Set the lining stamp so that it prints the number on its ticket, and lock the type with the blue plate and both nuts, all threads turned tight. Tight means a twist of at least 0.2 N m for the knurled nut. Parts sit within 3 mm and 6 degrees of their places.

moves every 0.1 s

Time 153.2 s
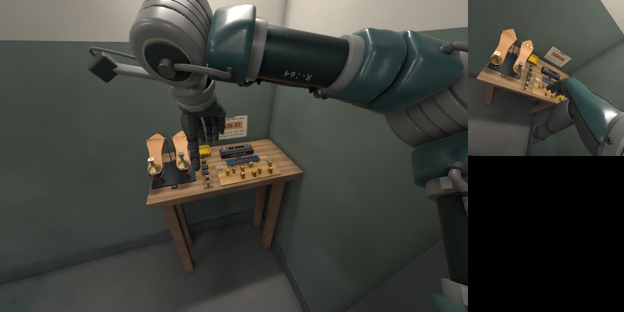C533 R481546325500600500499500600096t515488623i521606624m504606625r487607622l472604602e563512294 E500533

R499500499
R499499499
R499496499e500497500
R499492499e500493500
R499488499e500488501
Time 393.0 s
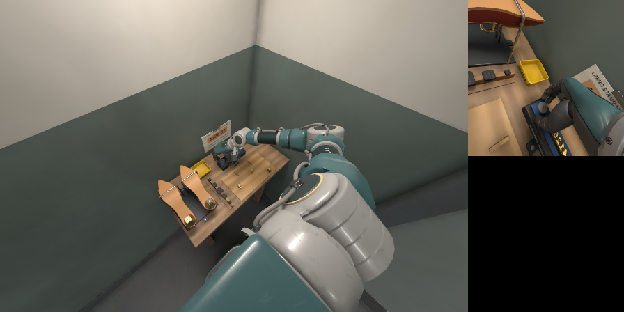C555 R483680366501600500401501516035t515522624i523572625m506572625r490540566l478539560e567592324 E458555

R498499497500472501500
R498499497500483501500
R499499498
R500500498500499500500
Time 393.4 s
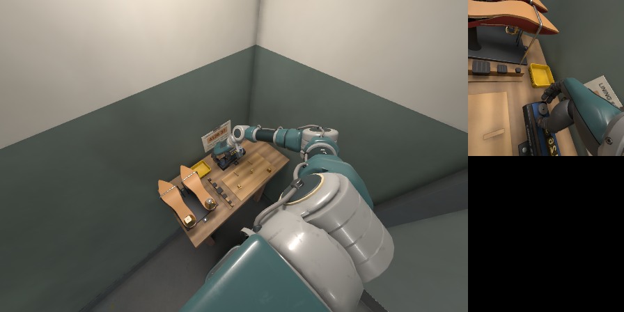C555 R482680365500600500400500496035t515522624i523572625m506572625r490540566l478539560e564594324 E458555

hold
R500499499
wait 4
R500500498t500502500i500498500m500497500
Rt500505500i500495500m500495500
Rm500495500
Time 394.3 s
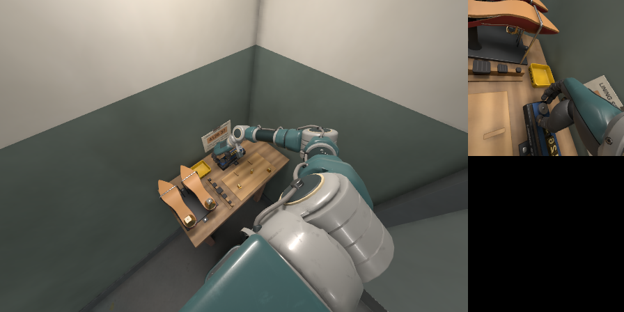C555 R483680365500600500400500495031t515524624i523570625m506569625r490540566l478539560e564594324 E458555

Rt500504500i500495500m500495500
Rt500504500i500495500m500495500
Ri500495500m500495500
Rt500501500i500495500m500495500
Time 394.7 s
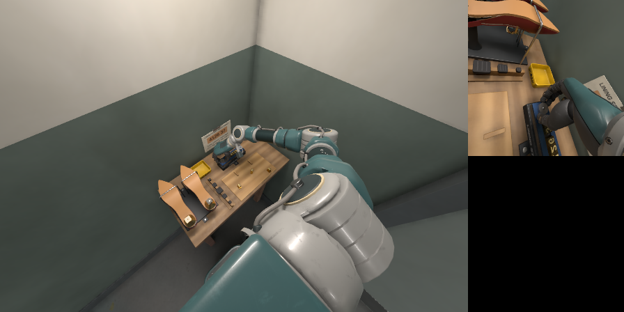C555 R482680365500600500400500496021t515528624i524563626m506563626r490540566l478539560e564594324 E458555

Rt500499500i500495500m500500499
Rt500510498i500496499m500495498r500500499l501500499
Rt502521494i499493497m500491496r500500497l501500497
Rt502521493m500490496
Rt502518494i498493497r500500497l501501497
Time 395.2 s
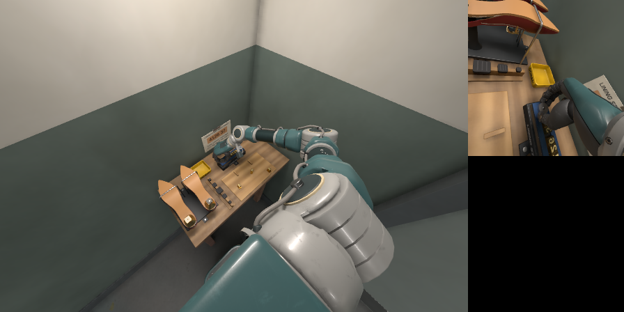C555 R483680365500600500400500495017t516530624i524562625m507563625r490540563l479539557e564594324 E458555

Rt501518494i498491497m499489496r500500497l501501497
hold
Rr500500497l500500498
R500498498500501500500
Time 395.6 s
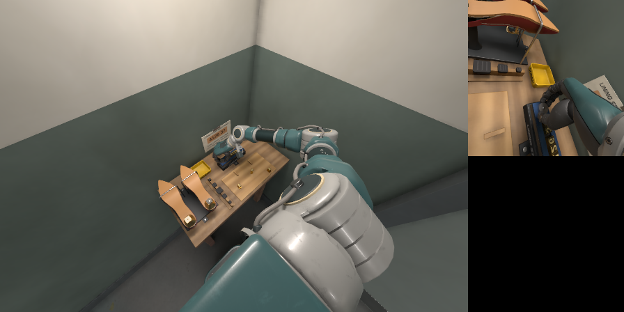C555 R483680365500600500400500496017t515530624i524561625m506562625r490540560l479540554e564594324 E458555

R500498498500506500500m500490496r500501497l500500498
R500498499500511500500
R500498499501514500500t502519494r500501498l500501498
R500499499501514500500t503521493i498490497m500489495r500501499
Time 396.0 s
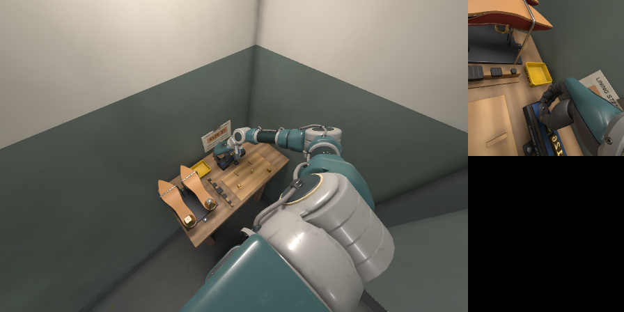C555 R483680365500600500401500511017t513530624i524561625m506562626r490541557l478540552e566593324 E458555

R500499499500512500500t505524492i498489497m500487495l500501499
R500499500500510500500t506526491i498488496m499486494r499501499l500501499
R500499500500509500500t507526490r499501499
R500499500500509500500t508526490r500501499
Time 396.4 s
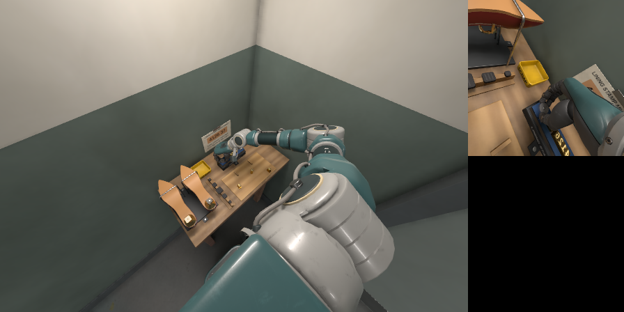C555 R483680365500600500403500525016t512531624i525560625m506562626r490542556l478542551e567592324 E458555

R500499500500507500500
R500499500501504500500e501496502
R500499500501503500500
R500499500500503499500t510526490i497488495m500486493
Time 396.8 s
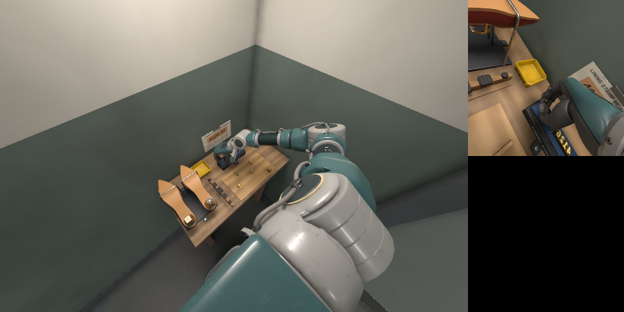C555 R483680365500600500405500530016t512531624i525561625m506562626r490542556l478542551e568590324 E458555

R500499500500504499500
R500499500501504500500
R500498499501503500500
R500498499500503500500t511527490i496487495m499486494
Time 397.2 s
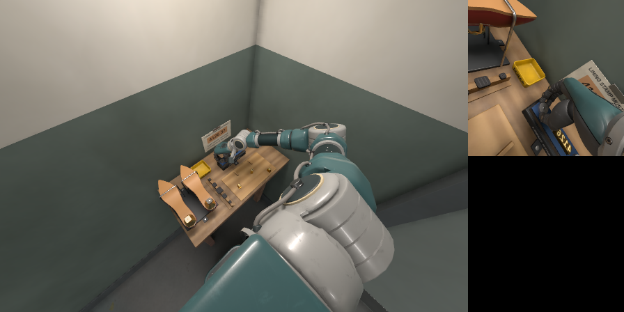C555 R483680365500600500406500534016t512531624i525561625m506562625r490542556l478542551e568590324 E458555

R500499499500503500500
R500499499500504500500
hold
R500499498500504500500t511527490m500488495
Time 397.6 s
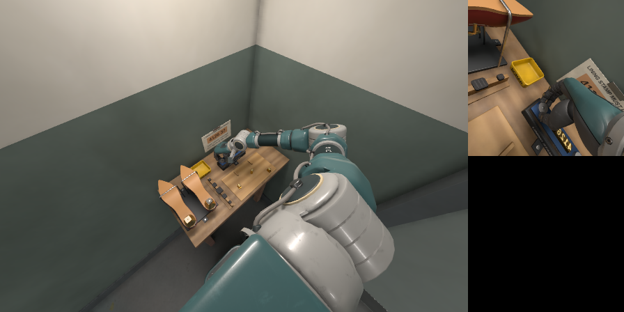C555 R483680365500600500407500538016t513530624i523562625m506561625r490542556l478542551e568590323 E458555

R500499498500506500500
R500499498500507500500
R500499498500506500500
R500499498500505500500t512527489m499487494
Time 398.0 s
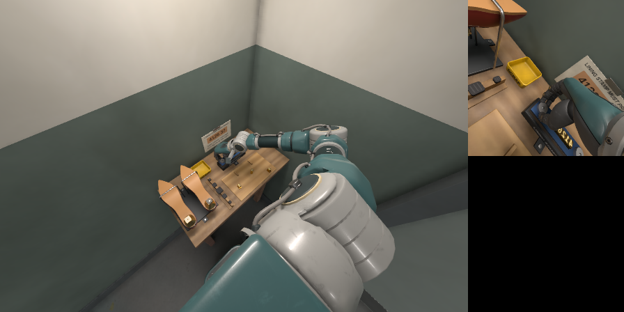C555 R483680365500600500411500545016t513530624i523562625m507561625r490542556l478542551e569591323 E458555

R500499498500504500500
R500499498501503499500
R500499498501503499500
R500499498500504500500
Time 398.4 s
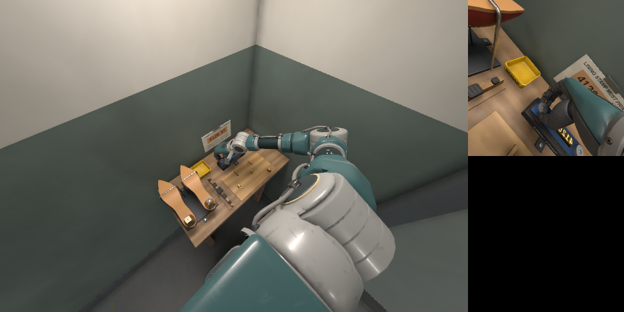C555 R483680365500600500413500549016t513530624i523562625m506561625r490542556l478542551e569592322 E458555

R500499498500504500500t513527489i498485495
R500499498500504500500
R499499498500503500500
R499499497500503500500
